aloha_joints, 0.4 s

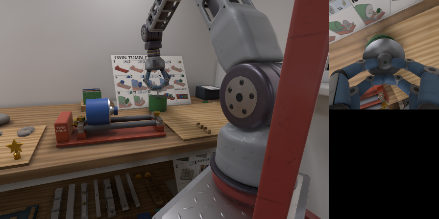R joints 26 35 89 -6 63 117, 806 -277 117, -14 -3 -99, -76 -64 12, 23, tips 18 -17 131, 18 22 131, -18 6 131, -18 -6 131. Torso joints 382. Base. Camera 205 420 290, 60 -75 -28, -78 -63 3
[0.456, 0.605, 1.545, -0.099, 1.105, 2.037, 0.18, 0.018, -0.017, 0.131, 0.018, 0.022, 0.131, -0.018, 0.006, 0.131, -0.018, -0.006, 0.131, 0.382, 0.000, 0.000, 0.000]

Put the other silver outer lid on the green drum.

[0.456, 0.618, 1.555, -0.100, 1.080, 2.040, 0.07, 0.018, -0.010, 0.127, 0.018, 0.008, 0.125, -0.018, -0.006, 0.124, -0.018, 0.006, 0.123, 0.382, 0.000, 0.000, 0.000]
